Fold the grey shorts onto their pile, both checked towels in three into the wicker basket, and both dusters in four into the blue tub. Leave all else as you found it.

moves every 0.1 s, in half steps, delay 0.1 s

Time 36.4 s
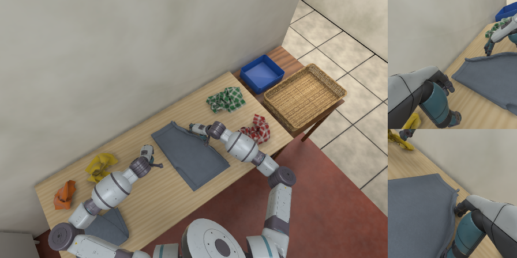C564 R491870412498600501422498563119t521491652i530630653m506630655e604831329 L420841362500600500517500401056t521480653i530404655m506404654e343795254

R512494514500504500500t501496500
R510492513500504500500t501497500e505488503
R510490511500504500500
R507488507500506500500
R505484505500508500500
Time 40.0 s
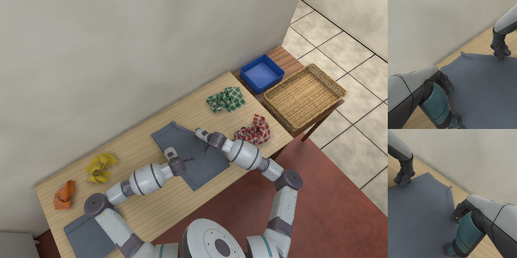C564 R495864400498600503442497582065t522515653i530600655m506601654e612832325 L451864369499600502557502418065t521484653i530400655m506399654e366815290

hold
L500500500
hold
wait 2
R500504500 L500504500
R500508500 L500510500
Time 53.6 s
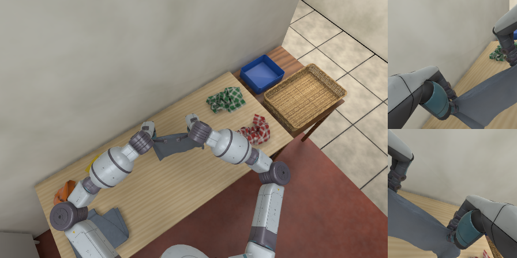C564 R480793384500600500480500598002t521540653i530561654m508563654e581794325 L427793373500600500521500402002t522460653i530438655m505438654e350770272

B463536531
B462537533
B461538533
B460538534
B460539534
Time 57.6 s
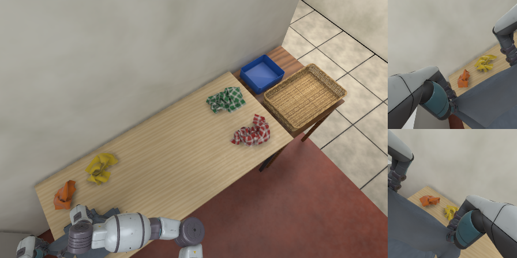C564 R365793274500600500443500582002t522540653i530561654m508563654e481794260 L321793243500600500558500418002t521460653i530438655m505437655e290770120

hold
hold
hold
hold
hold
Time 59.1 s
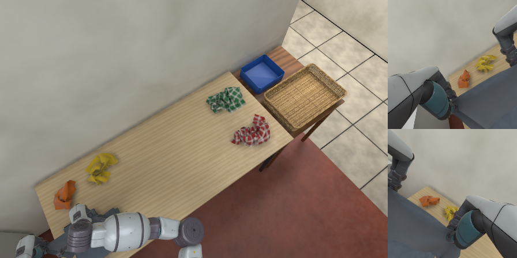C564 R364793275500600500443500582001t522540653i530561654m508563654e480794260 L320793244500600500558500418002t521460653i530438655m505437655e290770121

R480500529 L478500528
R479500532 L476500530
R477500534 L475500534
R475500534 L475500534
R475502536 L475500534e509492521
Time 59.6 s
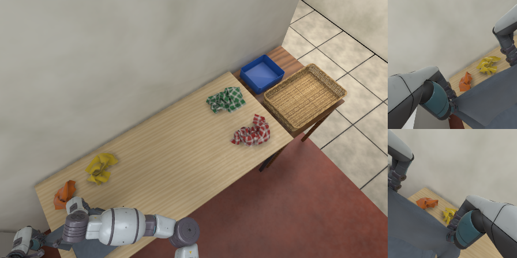C564 R358793283501600500443500582001t522540653i530561654m508563654e475793260 L314793253500600500558500418002t521460653i530438655m505437655e292771126

R475502534 L475502534
R477502534 L475500532
R479502532 L476502530
R477502534 L479502532
R477502532e486488498 L476502530
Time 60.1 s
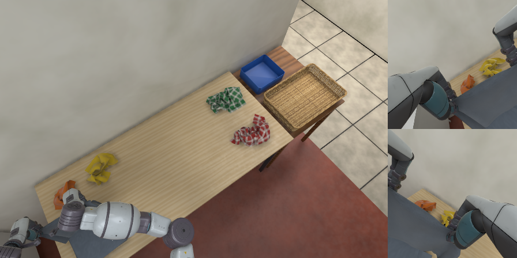C564 R351794292501600500443501582002t522540653i530561654m508563654e469791259 L308794262500600500557500418002t521460653i530438655m505437655e295770132

R478502530e486490498 L476502530
R480502529 L478502530
R480504529 L480504529
R478506530502500502500 L478506530502500502500e511496519
R479514532505500503500 L478514530e508500515
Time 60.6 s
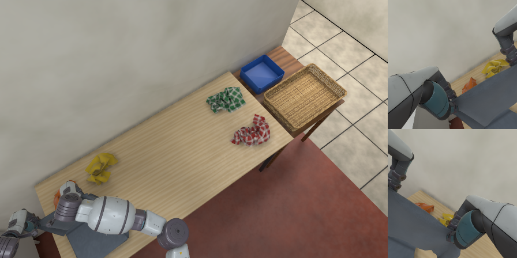C564 R346795300501600500443501582001t522540653i530561654m508563654e464789258 L302795270500600500557500418002t521460653i530438655m505437655e298771138

R479520532 L476518530505500503500e506506511
R480534529502500502500 L478534528505500503500
R478522530505500503500e497504494 L478524530
R485530521505500503500 L485532521505500503500
R492530511505500505500 L492530511505500503500
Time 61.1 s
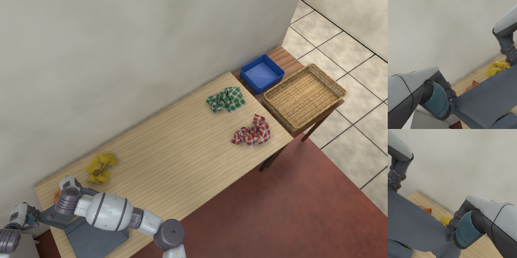C564 R340802309499600503443497582001t522540653i530561654m508563654e459791257 L296802278498600502557503418002t521460653i530438655m505437655e300773142

R500536500505500503500 L500536500505500503500
R507532493507500503500 L505532493505500503500
R512532484507498503500 L512534484505500503500
R517532477505498503500 L517534477507500503500
R522532472505500503500 L520532471507500503500
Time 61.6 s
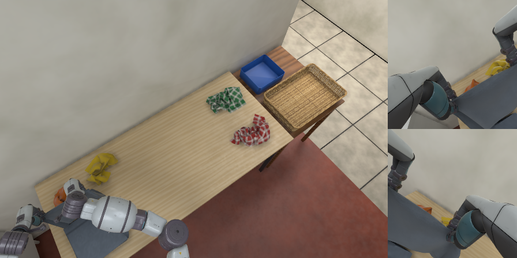C564 R341811308496600508442491581001t522540653i530561654m508563654e463797257 L297811277495600507557508418002t521460653i530438655m505437655e299778140

R524532470505500503500 L521532468505500503500
R523528468505500503500 L521528468503500504500
R524524470503500504500e541520502 L521524468505500503500
R522520470503500504500 L521522468505500503500
R522516470505500503500 L521516468505500503500
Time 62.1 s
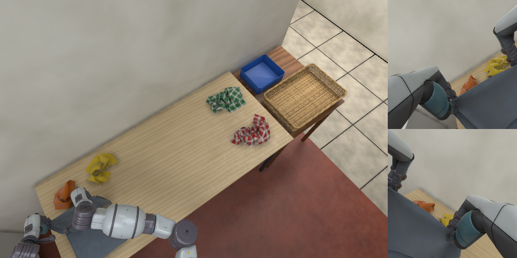C564 R346818300492599512443486581001t522540653i530561654m508563654e474805257 L302818269492599512557515419002t521459653i530438655m505437655e294784130

R523514468507500503500 L521516468505500503500
R523514468505500503500 L523514468505500503500e487506466
R523512468505500505500 L523512468505500503500
R524510470505500503500 L521508468505500503500
R520506473505498503500e530506499 L520508471505500503500
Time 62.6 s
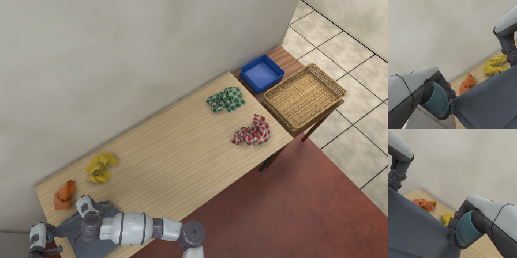C564 R352822291488598517444479580001t522540653i530561654m508563655e483811257 L308822261488598517556521420002t521459653i530438655m505437655e291787122

R516504475 L514504476
R515502479502500502500 L513504482502500502500
R512502486 L510504486
L507502491
R502500498500500500500
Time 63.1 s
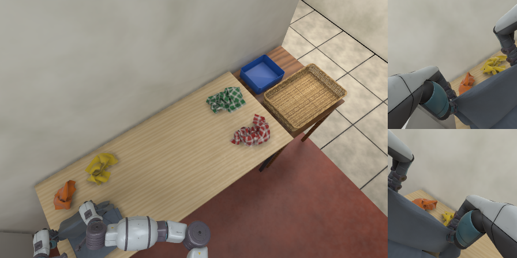C564 R356823286486597520444476579001t522540653i530561654m508563655e489813257 L312823255486597520556524421002t521459653i530438655m505437655e289789117

hold
hold
hold
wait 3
R505504495502500502500 L503504493502500502500
R510510486 L508510487503500504500
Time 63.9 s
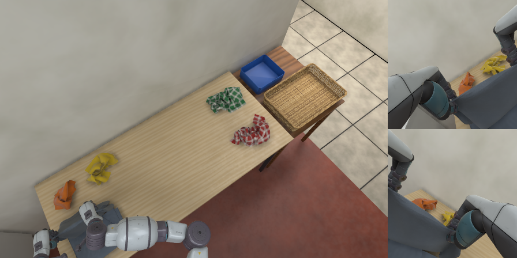C564 R356823286486597520444476579001t522540653i530561654m508563655e489813257 L312823255486597520556524421002t521459653i530438655m505437655e289789117

R517518477505500503500 L515518478505500503500
R520522473507500503500 L520522473507500505500
R522526470507500505500 L521528468507500505500e494516471
R523528468507500505500 L523528466507500505500e494514471
R523530466507500505500 L523528468507500505500e494518471
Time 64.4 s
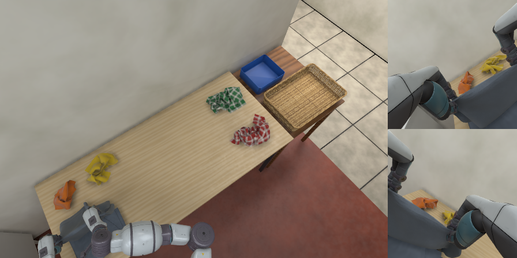C564 R360827281483596524445470578001t522541653i530561654m508563655e495817255 L316828250483595524555530422002t522459653i530437655m505437655e288793112

R523530468507498505500 L523532468507500505500e496522474
R523528468507498505500 L521530468507500505500e498524476
R523530468507500505500 L521530468507500505500e498522476
R523530468509500505500 L521532466507500505500e498520476
R523532468507500505500 L523530468507500505500
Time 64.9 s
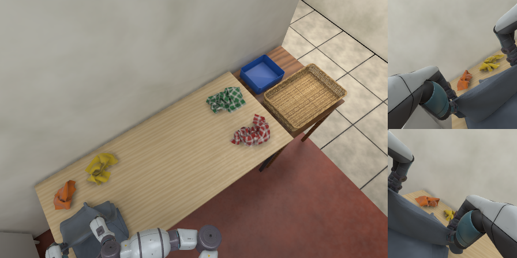C564 R366835272478593531446463576001t522541653i530561654m508563655e503823252 L322835241479593531554538424002t522459653i530437655m505437655e287798105

R524532470507500505500e530518487 L523532468507500505500
R524530470507500505500e530516487 L521532468507500505500
R523530468507500505500e528518488 L521532468507500507500
R521532468507500505500e528522486 L521532468507500507500
R522534470509500505500e528522484 L522534470507500505500
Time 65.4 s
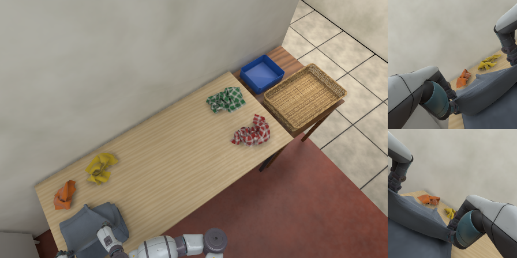C564 R371843264474589537448455573001t522541653i530561654m508563655e511828249 L327843233474589537551546427002t522459653i530437655m505437655e287804099

R522532470509500505500e528522484 L520532471507500505500
R522534470507500505500e528522484 L521534468507500505500
R522532470507500505500e528522484 L521534468507500507500
R522530472507500505500e526522482 L520532471507500505500
R520530473507500505500e524520482 L518532475507500505500
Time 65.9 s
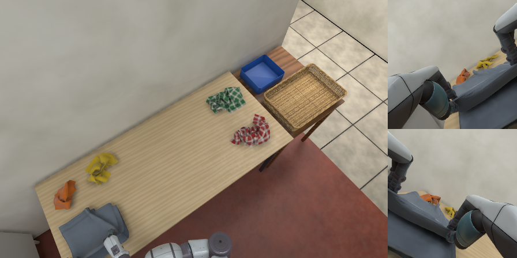C564 R377852257470585543451447569001t522541653i530561655m508563655e518834244 L333852225470585543549553431002t522459653i530437655m505437655e288811094

R515524479507500503500e518516485 L515524479
R512518486505500503500e512512488 L512518484503500504500
Re507506495 L505510491
hold
R500500500
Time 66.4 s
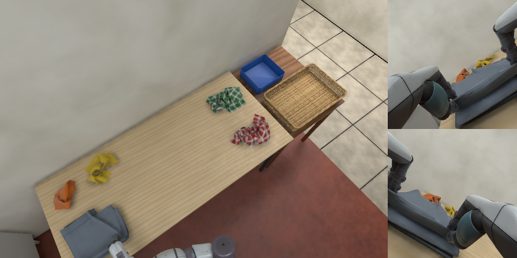C564 R380858252467582547453443567001t522541653i530561655m508563655e522838241 L336858221467582547547557433002t522459653i530437655m505437655e289816092

hold
Rt504537485i498476488 Lt504462485
R502502500t503526490i499488494m499496496 L500502500t503473491i498514494m502504496
R502504498t501505497i500508499m498512499 L502504500t501495497i499491500m501488499
R502506498t500489500i500521501m499517500 L502506498t500511500i500479500m501480500
R504506497t500485501i500523500m499517500 L501506496t500515500i501479500m500484499
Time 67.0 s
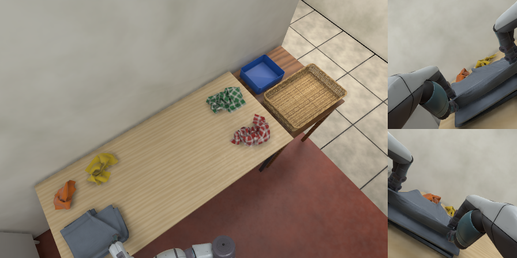C564 R380858251467582547453443567003t522543652i530566655m506568654e523839241 L336858221467582547547557433004t521457653i529434656m506432654e289816092

R504504497t499485501i500519499m500514500 L501504496t500516501i501483499m500486500
R501502496t500494500i500507499m500507500 L504502497t500506500i500494499m500494500
Rt500499500i500501500 L502500500500500498500
R500498498498500498500i500498500 L502500500498500498500i500501500
R502496500 L500498498498500498500t500502501
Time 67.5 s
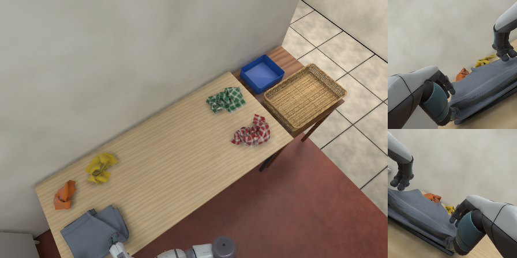C564 R381859251467582547453443567039t522528653i530588654m506587654e523839240 L337859220467582547547557433037t521470653i530412654m506413654e289817091

R502494500495500497500i500499500 L502496498498500498500
R502494498495500497500 L502492498495500497500
R501490496493500495500 L504490497493500495500
R503484495491500493500 L503482495491500493500t500499500
R503474495491500493500 L503474495491500493500
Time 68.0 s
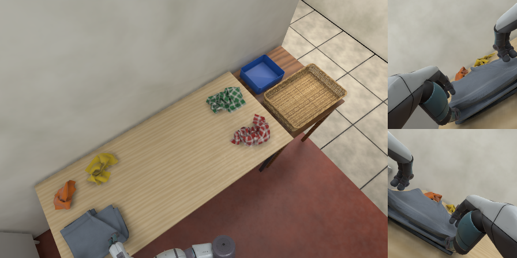C564 R381858250469585543451447569038t522529653i530587654m506587654e522838241 L337858219469585543549553431039t521472653i530413654m506413654e289815092

R503466493491500493500e488476516 L503466493491500493500e493470505
R503464493489500492500e485472519 L503464493489500492500e491466507
R502462500489500492500e483472519 L502462498487500492500e491466509
R499464504486500490500 L498464502487500492500e494470511
R494464511486500490500 L492464511486500490500e494468513
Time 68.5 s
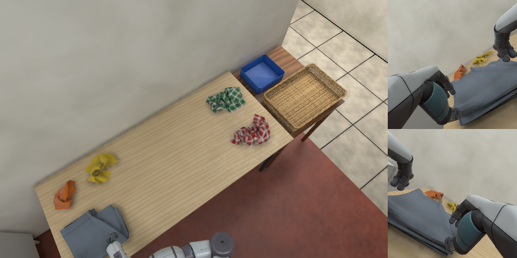C564 R382850249475590535448457574038t522529653i530587654m506587654e519832245 L338850217475590535552543426038t521471653i530413654m506413654e287808093

R489464520486500488500 L484464517486500488500e494464513
R484464529486500488500 L477464524484500488500
R481462535484500488500 L472462529484500490500
R479464538484500490500 L471462533486500490500
R479466538487500492500 L471464533488500490500
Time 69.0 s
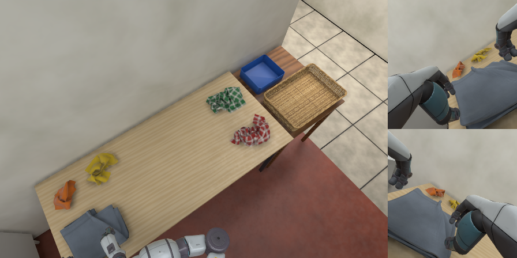C564 R380840254485596522444473578038t522529653i530587654m506587654e512825250 L334840222484596522555527421038t521471653i530413654m506413654e286800097

R483472533491500493500 L476470526491500493500
R486478524493500495500 L481478519493500495500
R492488513 L490488512
hold
hold
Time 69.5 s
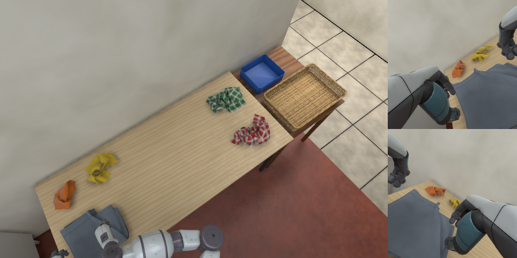C564 R376834261490599514443483580038t522529653i530587654m506587654e505820253 L329834228490598514557517419038t521471653i530413654m506413654e286795102

hold
B501499500
B503496500
B506492500
B509488500
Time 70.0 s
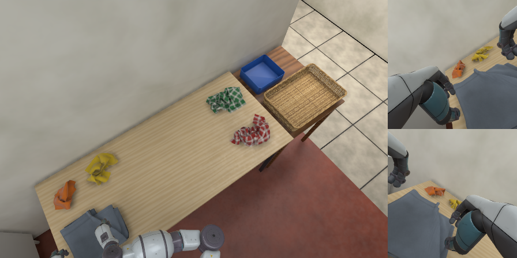C564 R376834261490598514443482580038t522529653i530587654m506587654e506820254 L329834228490598515557518420038t521471653i530413654m506413654e286795102

B512484500
B515480500
B517477500
B519474500
B522471500
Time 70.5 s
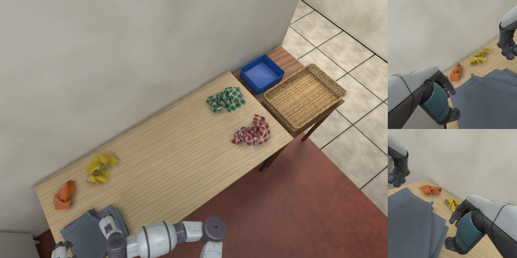C564 R380834272490598514443482580038t522529653i530587654m506587654e509820265 L332834239490598515557518420038t521471653i530413654m506413654e289795113

B524468500
B526466499
B527464499
B528462500
B528461500
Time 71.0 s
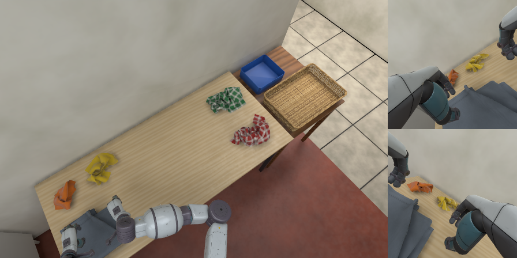C564 R386834293490598514443482580038t522529653i530587654m506587654e516820285 L339834260490598515556518419038t521471653i530413654m506413654e296795134

B529461500
B529461500
B530461500
B529462500
B528463500
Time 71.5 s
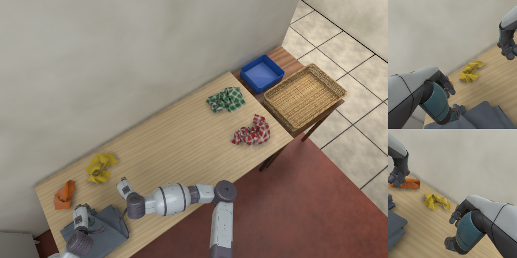C564 R395834317490598514443482580038t522529653i530587654m506587654e524820309 L348834284490598515557518419038t521471653i530413654m506413654e304795158

B526464500
B525466500
B524469500
L500500498 B522471500
B519474500
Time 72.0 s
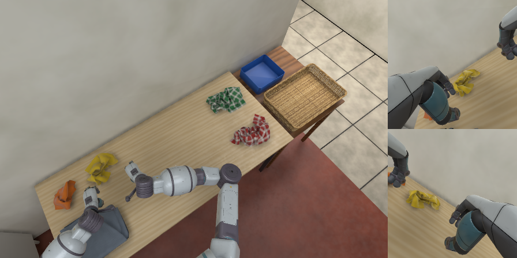C564 R402834339490598514443482580038t522529653i530587654m506587654e531820331 L355834306490598515557518419038t521471653i530413654m506413654e311795180

B516477500
B514481499
B511485500
B509489500
B506493500
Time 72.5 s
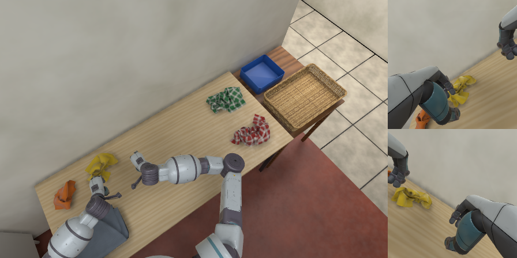C564 R407834353490598514443482581038t522529653i530587654m506587654e536820345 L360834320490598514556518419038t521471653i530413654m506413654e316795194

hold
hold
hold
R482500501t500502500i500497500m500497500 L479500505500508500500t500496500i500503500m500503500
R460502506498498498500i500499500m500499500 L456502515498518498500t500496499i500502500m500501500
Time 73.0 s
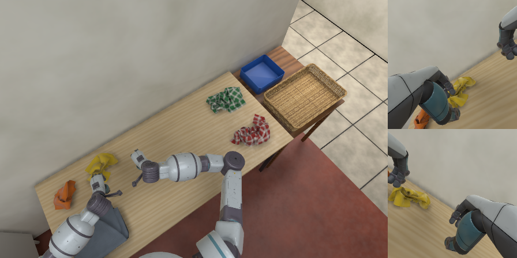C564 R407834355490598514443482580038t522529653i530587654m506587654e536820347 L360834322490598515556518419038t521471653i530413654m506413654e317795196

R437506510495496497500t501513497i500492498m500496499 L431504525496526499500t501485497i500509498m500504499
R425508509495496497500t500501500i500498500m500498500 L415506529496534499500t500499500i500502500m500502500
R421510510495496497500t500503500i500498500 L412508532495538497500t500493498i500504499m500503499e496488474
R423512512495496497500t501513497i500491498m500495499 L416510531495538497500t499506501i500497501m500500501e498488486
R427516515495496497500t500499501i500501501m500500501 L420510534496536499500e498488498
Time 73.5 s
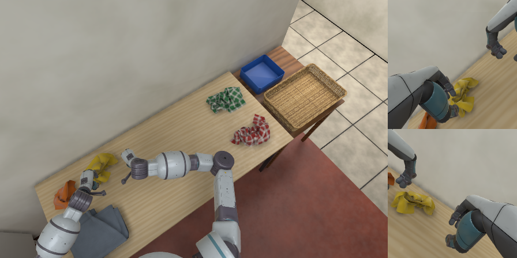C564 R391836357492599510441487579028t522534652i530582654m506583654e521822348 L343836328494599512535513407025t522463652i530419654m506417654e315793189

R430520517497496496500i500504501e437496497 L425512538498536498500
R434524516497496496500t499491502 L433516540498538498500t500502501
R436520518496496499500m500501500 L440518542498538498500
R440528517496496499500 L448524544496538499500
R442532519 L455526547496538501500
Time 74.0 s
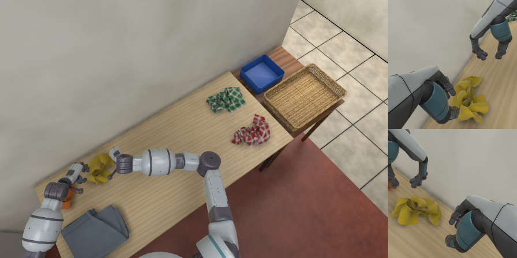C564 R373841361496600506437493578030t522533653i530583654m506583655e503821347 L325840338500600508501508400031t521467653i530417654m506416655e316792194

R444542521500498500500 L461536548498538500500
R446550520500498500500 L463548548498536502500
R448556520498496500500e463510485 L463562546498536502500
R454558519e468510487 L466566544496536503500
R465552520500498500500 L473558536498530502500
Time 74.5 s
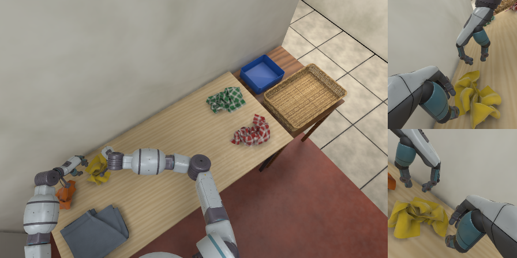C564 R358852366497600503435496576030t521533653i530583654m506583655e491823343 L315851350502600505468506406031t521467653i530417654m506416655e322800214

R476542514 L484544527499522504500
R487520508 L490520512499512504500
L496506503
hold
R502500500500500500500
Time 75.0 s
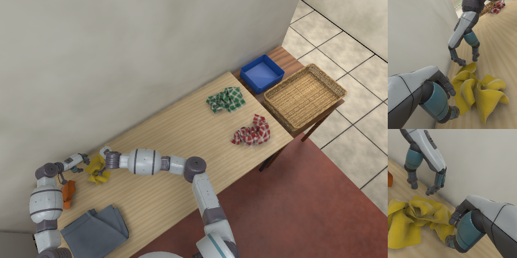C564 R353861369498600503434496575030t521533653i530583654m506583655e486825341 L310861356502600503452504413031t521467653i530417654m506416655e329804228

L500502500
R502508502 L502506500
R504512501 L504512497
R506516501 L505518495
R506520499 L503520495498500500500
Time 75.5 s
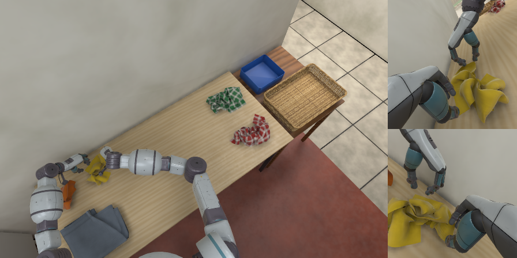C564 R353862369498600503434496575030t521533653i530583654m506583655e487826341 L311862356501600503452503413031t521467653i530417654m506416655e329804227

R504524499 L504522497
R502524500 L502520500e500502502
R502522502 L500522500
R502520500 L500518500
R500518500 L502520500
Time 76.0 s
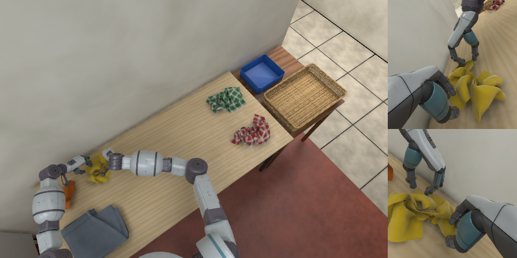C564 R354868369498600503434497575030t521533653i530583654m506583655e488829340 L311867355501600502452502412031t521467653i530417654m506416655e329806227

R500516500 L500516500
R500510500
hold
R500506500
hold
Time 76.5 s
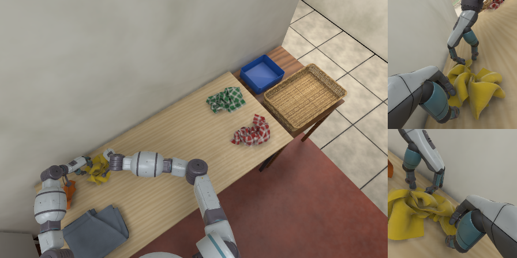C564 R354870369498600503434496575030t521533653i530583654m506583655e488830339 L312871355501600502452502413031t521467653i530417654m506416655e329808227

hold
hold
L498502502
Rt500499501
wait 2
L500504502
L500506502
L500506500
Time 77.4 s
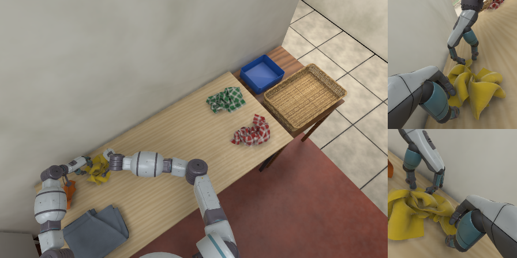C564 R354870369498600503434497575030t521533654i530583654m506583655e488830339 L312871355501600502452502413031t521467653i530417654m506416655e330808228

hold
L498502500
Rt500498500
hold
L500504502
Rt500498500
L500506500
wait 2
R498506502t500502500i500497500m500496500 L500504502t500496500i500503500m500504500
Rt500504500i500496500m500494500 L501504504t500494500i500504500m500506500
R497506505i500495500 L501506506500500500500i500505500m500506500
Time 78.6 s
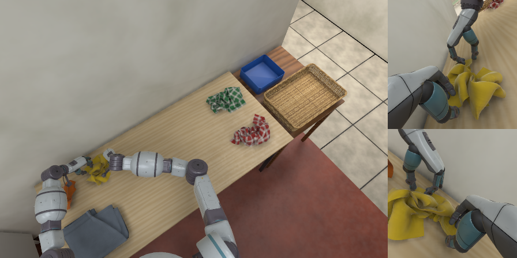C564 R354870369498600503434496575029t521533653i530583654m506582655e488830339 L312871355501600502452502412029t521467653i530418654m506417655e330808228

R497506507t500505500i500495500m500494500 L503506506t500494500i500505500m500506500
R495506507t500505500i500495500m500494500 L503506508t500494500i500505500m500506500
Rt500505500i500495500m500494500 Lt500494500i500505500m500506500
R497506505t500506500i500495500m500494500 L503506506t500493499i500505500m500506499
R497506505t500506500i500495500m500494500 L503506506t500493499i500505500m500506499
